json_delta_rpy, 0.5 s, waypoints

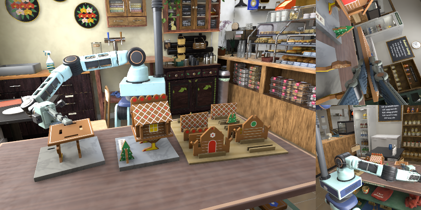R 580 -222 135, 61 79 -5, 7 1 100, 7. Base. Camera 1284 114 427, -95 0 -31, 1 100 -4

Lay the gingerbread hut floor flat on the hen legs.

{"arm": {"position": {"x": -13.7, "y": -24.6, "z": -33.4}, "rotation": {"roll": 0.4, "pitch": -3.4, "yaw": -0.4}, "grip": 0.00}, "base": {"forward": 0.0, "left": -0.1, "turn_left": 0.0}}
